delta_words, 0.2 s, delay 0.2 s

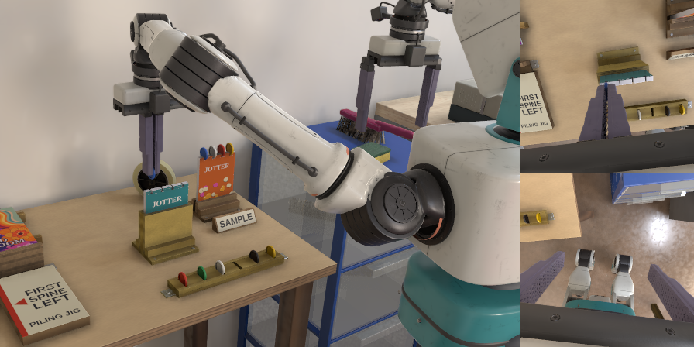R 286 376 1148, 0 100 0, 93 0 38, 128. L -173 482 1092, 0 100 0, 81 0 59, 3. Base. Camera 671, 3 40 92, 100 -8 0

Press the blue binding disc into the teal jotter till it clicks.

L down 26 near 1 close 3 B500500500
